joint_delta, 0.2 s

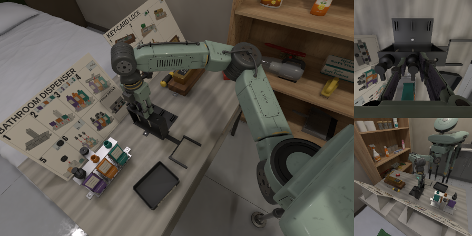R joints 32 104 -76 95 105 -102 -44, 713 148 917, 0 0 -100, -94 -33 0, 29. Torso joints 567. Base. Camera 258 271 1509, 48 -28 -83, -61 -79 -9

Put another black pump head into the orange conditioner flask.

R498505507493505492499494 B500500500
